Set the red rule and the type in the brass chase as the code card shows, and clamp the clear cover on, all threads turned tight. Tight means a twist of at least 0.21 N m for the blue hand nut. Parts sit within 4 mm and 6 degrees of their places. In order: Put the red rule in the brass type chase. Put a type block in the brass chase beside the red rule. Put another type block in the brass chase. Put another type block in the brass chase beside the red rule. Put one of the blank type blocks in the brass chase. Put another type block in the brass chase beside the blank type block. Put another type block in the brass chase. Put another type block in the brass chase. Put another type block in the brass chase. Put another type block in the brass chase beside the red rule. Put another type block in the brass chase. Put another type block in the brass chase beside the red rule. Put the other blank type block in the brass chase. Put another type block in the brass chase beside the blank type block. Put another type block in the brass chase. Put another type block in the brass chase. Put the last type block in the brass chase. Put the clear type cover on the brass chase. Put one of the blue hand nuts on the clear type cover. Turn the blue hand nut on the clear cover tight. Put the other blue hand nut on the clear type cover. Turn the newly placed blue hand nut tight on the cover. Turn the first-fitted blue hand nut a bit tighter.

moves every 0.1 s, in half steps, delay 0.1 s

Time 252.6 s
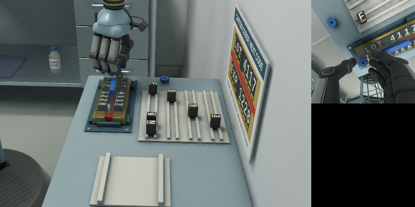C531 R474625509500600500458500409035t500469676i530529678m500528678r470528678e428462558

R499500499500418500500
R499498499501442501500
R500498500500468500500
R500500500
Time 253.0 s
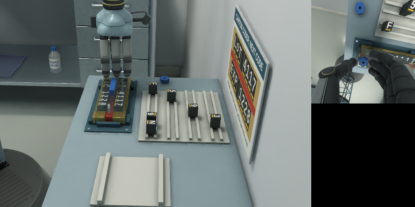C531 R474624509500600500517500401035t500469676i530529678m500528678r470528678e427458549

hold
hold
R500500500501504501500t500501500i500498500r500498500
R500500500501508501500t500505500i500495500m500496500r500495500
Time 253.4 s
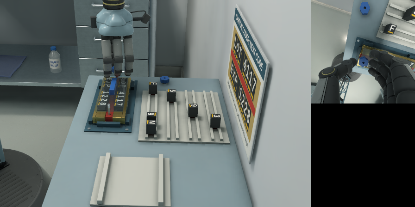C531 R474624509500600500522500402035t500469676i530529678m500528678r470528678e427458548

R500500500500514500500i500494500r500494500
R500500500500522500500t500505500i500494500m500496500r500494500
R500500500500540500500t500505500m500496500
R501500499500562500500t500502499i500499499m500499500r500499499
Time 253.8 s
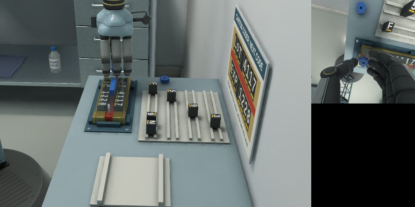C531 R474624509500600500512500401028t500474676i530523678m500525678r470523678e427458550

R500500500500582500500t500505499i500497499m500498500r500497499
R500500500500596500500t500508498i500496499m500496499r500496499
R500500500500600500500t500510497i500495499m500495499r500495499
R501500499499600499500m500494498
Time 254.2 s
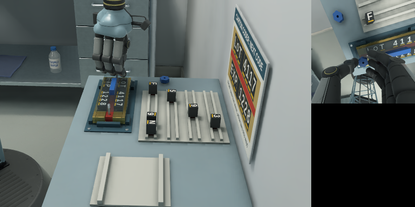C531 R474625509500600501457501410025t500476676i530520678m500524678r470520678e428462558

R500500497497598500500i500497499m500493498r500497499
R500498497500596500500e506534555
R500500497500594500500t500506498i500499500r500499500
R500498497500592500500t500505498
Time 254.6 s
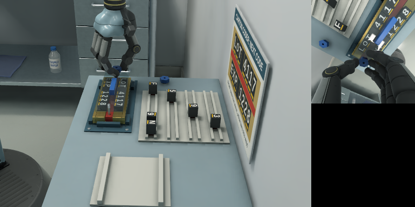C531 R475625509500600500408500460023t500477675i530516677m500524678r470516677e430468569

R499498499500592500500t500505499i500501501m500494499r500501501
R499498499500590500500t500504499m500495499
R499498499499590499500t500503499i500502500r500501500
R499500499499590499500t500502499m500496499r500502500
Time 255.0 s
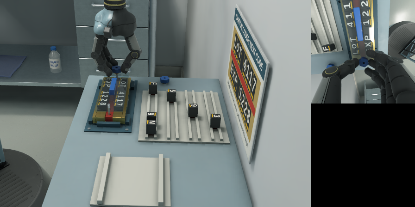C531 R475625509500600501403500526024t500477676i530517677m500524679r470516677e431474578

R499500499500590500500i500502500
R500500497500588500500t500501500m500497499
R499500499500586500500t500503499m500495498e504532533
R499498499500586500500t500504499i500499500m500494498r500499500
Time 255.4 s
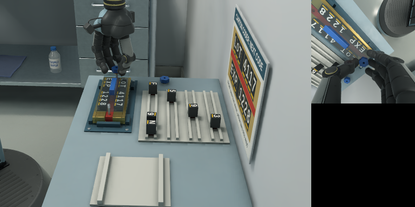C531 R475625508500600500439500579024t500477676i530518677m500524679r470518677e431480584

R499500499500588500500
R500500500500588500500t500505498
R499498499500588500500m500494498
R500500500500586500500t500503499m500495499
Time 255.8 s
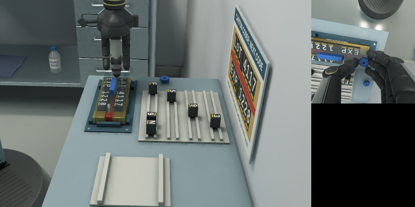C531 R474625508500600500498500600024t500477676i530518677m500524678r470517677e432486590

R500500500499586499500e498528524
R500498500499586499500
R500498500500586500500
R500500500501586499500t500502499i500501500r500501500
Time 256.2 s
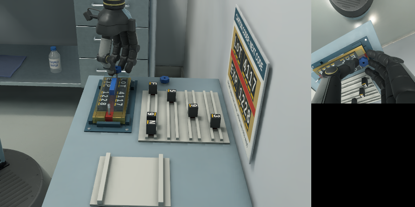C531 R474625508500600499558500582024t500477676i530517677m500524679r470517677e432491594

R500500500501584499500e501524518
R500500500500584500500
R499500501500584500500t500504499m500495498
R497500500500584500500t500506498i500498500m500494498r500498500
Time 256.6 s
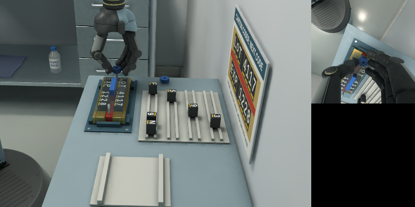C531 R474625508500600500594500533024t500476676i530518677m500523678r470518677e432496598

R497500500500584500500t500508498m500494498
R500500500500584500500m500493498
R500498500500574500500t500506499e500520514
R500498500500558500500t500504499m500495498
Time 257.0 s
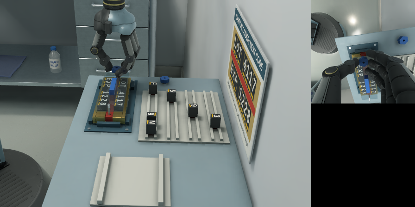C531 R474625508500600500596500472023t500477676i530517677m500524678r470516677e432500600

R500500500500536500500t500503499i500501500r500501500
Rt500502499i500502500m500496498r500502500
Rt500501499m500496499
Ri500502501m500497500
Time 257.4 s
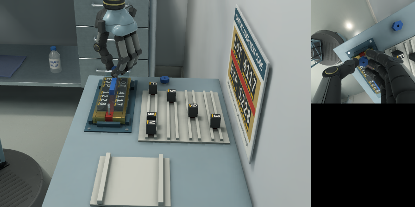C531 R474625508499600500584501446024t500477676i530517677m500524678r470517677e432502602

Rm500496499
R500498500499498499500t500501500i500500501m500498499
R500498500500494500500t500501500i500499499m500500499
R500498500500488500500t500499500m500501500
R499498499500482500500i500501499m500501500r500501500
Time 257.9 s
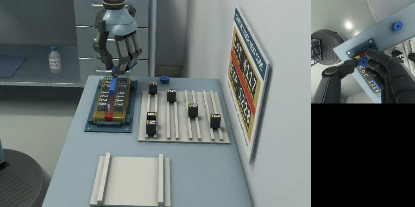C531 R474624508500600500585500448025t500476676i530519678m500524678r470518677e432502602

R499498499500466500500t500499500i500502500m500502500r500502500
R499500499500444500500t500498500i500503500m500502500
R500500497500428500500t500495500i500507500m500506500r500507500e500488492
R499500499500420500500t500494500i500508501r500509501
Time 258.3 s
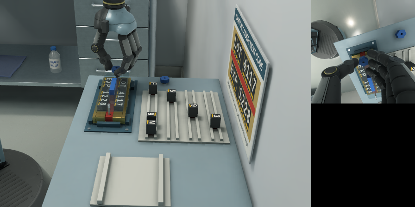C531 R474624508500600500596500471028t500475676i530519677m500526678r470519677e432500600

R500500500500416500500i500507501m500503500
R501500499500416500500
R501500499500416500500m500498500
R501498499500416500500r500501500e500482489
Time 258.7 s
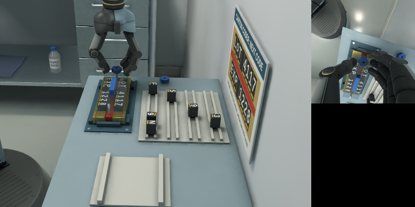C531 R474625508500600500595500530037t500469676i530527678m500530678r470527678e432496598

R500498500499416501500i500501500
R500500500499414501500
R500500500500414500500
R499498499501416501500
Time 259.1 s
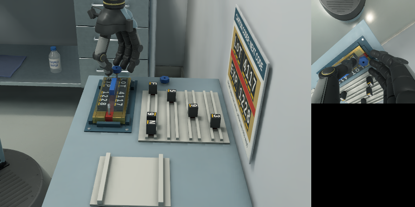C531 R474624508500600499560500580036t500469676i530528678m500528678r470528678e432492595

R499500499500416500500e499480482
R503500500500414500500
R500500500500412500500
R500498500500412500500
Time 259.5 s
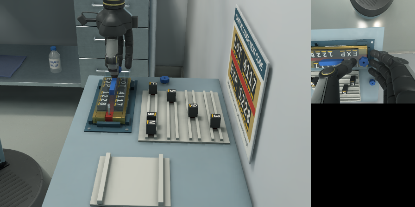C531 R475625508500600500502500600036t500469676i530528678m500528678r470528678e432487590

R500500500500414500500
R500500500499412501500
R501498501500412500500e498476477
R500498500500412500500
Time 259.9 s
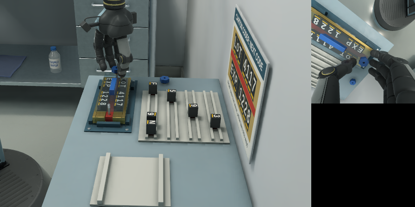C531 R475624508500600500442500581036t500469676i530528678m500528678r470528678e431480585

R500500500500412500500
R499500501500410500500
R500500500500410500500
R499500501500410500500
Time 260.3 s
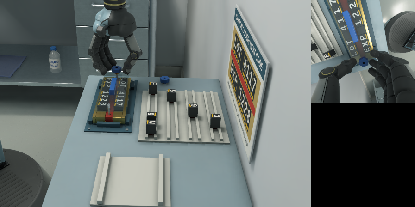C531 R475624508500600500404500529036t500469676i530528678m500528678r470528678e431475578

R499500501500410500500
R499498501500408500500
R499498499500406500500e495476463
R499500499499406501500
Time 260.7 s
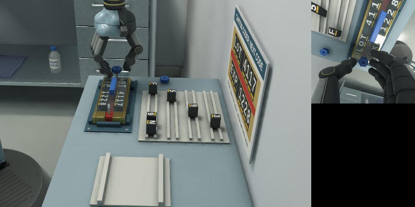C531 R475624509500600500407500464036t500469676i530528678m500528678r470528678e430468570

R499500501499404501500
R499500501501402501500
R497498500501400501500
R499500499500400500500
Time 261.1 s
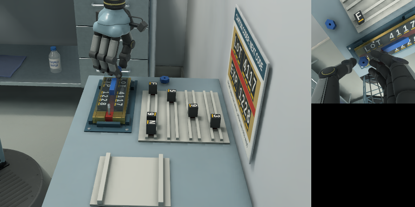C531 R474624509500600500453500412036t500469676i530528678m500528678r470528678e428463561

R499500499500404500500
R499500499501424501500
R499498499501448501500
R499498501500474500500
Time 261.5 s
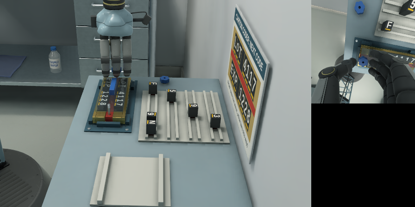C531 R474624509500600500518500402036t500469676i530528678m500528678r470528678e427459550

R499500501
hold
hold
R500500500501506499500t500503500i500498500m500498500r500498500
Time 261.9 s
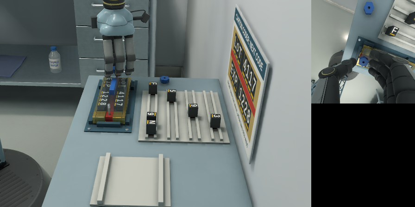C531 R474624509500600500529500404036t500469676i530528678m500528678r470528678e427458549

R500500500501510499500t500506500i500495500m500495500r500495500
R500502500500514500500r500495500
R500500500500520500500t500505500i500495500m500495500r500495500
R500500500500540500500t500501500i500500501m500499500r500499500
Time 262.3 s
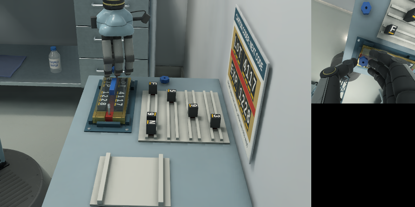C531 R474624509500600500523500403028t500473676i530525678m500525678r470525678e427458549

R500500500500562500500t500504499i500499500m500498500r500498500
R500500500500582500500t500507498i500498499m500497499r500497499
R503500500500594500500t500510496i500495498m500495498r500495498e507524557
R501500499500598500500t500509497
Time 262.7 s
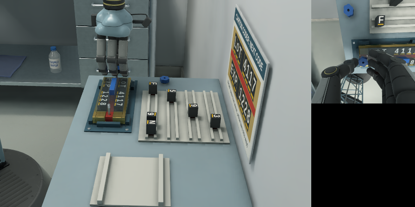C531 R474625509500600500482500402025t500476676i530523678m500524678r470522678e428461555

R501498499499596499500t500509497i500496499m500493498r500497499
R500498497499596499500t500508498
R500498497500596500500
R500498497500596500500r500499500
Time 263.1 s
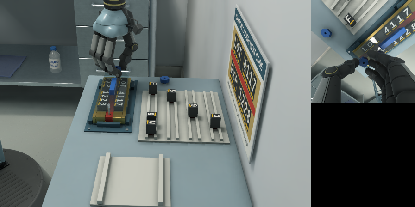C531 R475625509500600500422500437023t500477675i530518676m500524678r470518676e429466566

R500498497500594500500m500492498
R499498499500592500500i500499500r500499500e505532545
R500498497499590499500
R499498499499590499500
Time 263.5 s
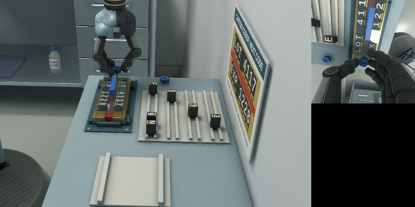C531 R475625509500600501400500502023t500478676i530518676m500524678r470517676e430473575

R499498499500588500500t500506498m500492498
R499500499500588500500t500505498i500501500m500493498
R499498499500588500500i500501501r500501501
R499498499500588500500t500504499m500493498
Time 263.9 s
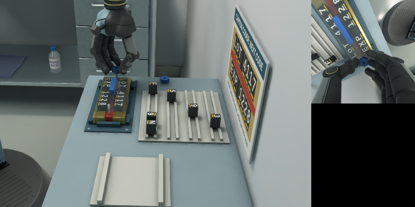C531 R475625508500600500421500562023t500478675i530517676m500524679r470517676e431479583

R499500499500588500500i500501501m500493498e502532531
R499498499500588500500t500504499m500494498
R499498499499588499500t500503499i500501500r500501500
R499500499499588499500t500502499m500495499
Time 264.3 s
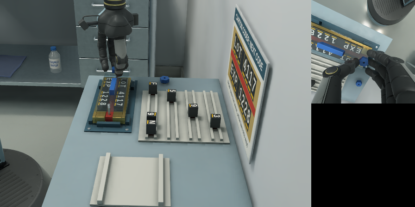C531 R475625508500600500474500597023t500478676i530518677m500524679r470518677e432485589

R497500500500588500500i500502500
R499500499500586500500t500501500r500501501e502528520
R499500499500584500500t500502499i500501500m500494498r500501500
R500498500500584500500t500504499i500499500m500493498r500499500
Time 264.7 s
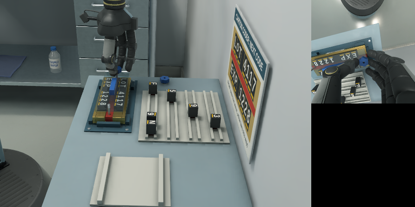C531 R474625508500600500537500593024t500477676i530520677m500524679r470519677e432490593

R500500500501586499500
R499500499501586499500e501524518
R499498499499584499500
R499500501500584500500m500494498
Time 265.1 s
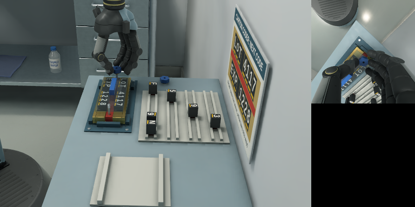C531 R474625508500600500584500554023t500477676i530519677m500524679r470518677e432495597

R500500500500586500500t500503499i500501500m500495498r500501500
R500500500500586500500t500502499
R499498501500584500500r500502500e500522514
R500498500500580500500m500495499
